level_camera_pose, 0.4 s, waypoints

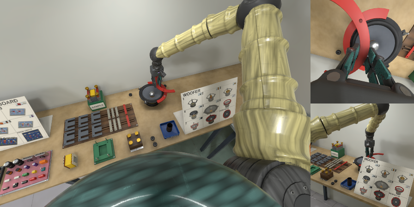R 11 674 717, 0 100 1, -94 1 -35, 26. Base. Head -19 52. Camera 847, 0 79 62, 100 0 0
R503668429500600501406501465026 B500500500 E500500

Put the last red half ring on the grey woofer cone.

R479671417500600501406500465017
